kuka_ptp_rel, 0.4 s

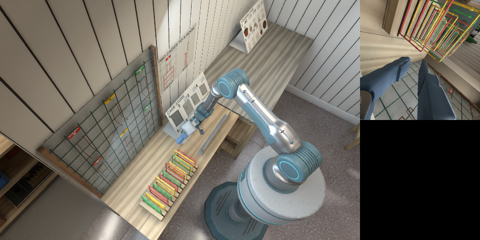R joints 18 73 95 -103 -60 85, 570 41 192, 18 82 -54, -21 56 80, 24. Torso joints 419. Base. Camera 254 536 1467, 27 -42 -87, -82 -57 2

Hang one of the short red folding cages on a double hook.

PTP_REL {A1 3.14, A2 8.99, A3 -13.83, A4 -12.78, A5 -15.36, A6 12.49}
